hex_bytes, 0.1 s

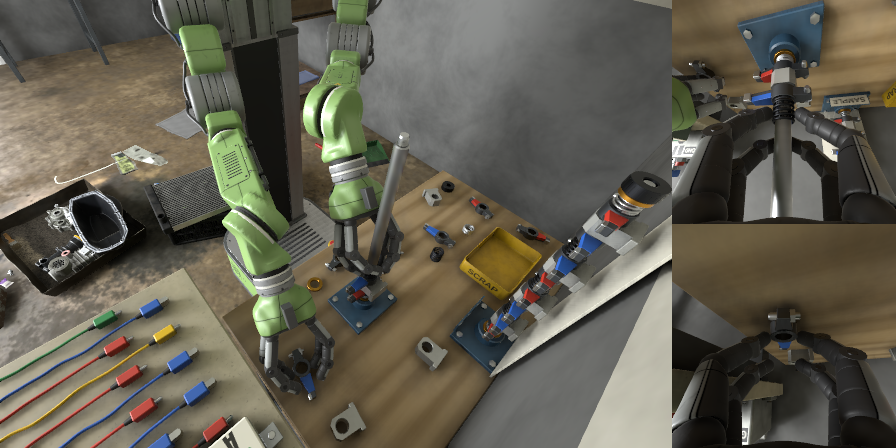R -22 533 148, 30 74 -60, 89 0 45, 27, tips 18 -21 147, 18 22 147, -18 21 146, -18 -20 147. L 89 427 285, 32 74 -59, 88 0 47, 23, tips 19 19 147, 18 -20 147, -18 -7 142, -18 9 143. Base. Camera 1285, 4 75 66, 100 -5 0

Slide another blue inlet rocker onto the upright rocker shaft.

8007FD80B800800800EF780087F7BF80075378C80074C7978008AB7947B98047C4800800800CAA80080E8008008008008007E680180081B801800800800
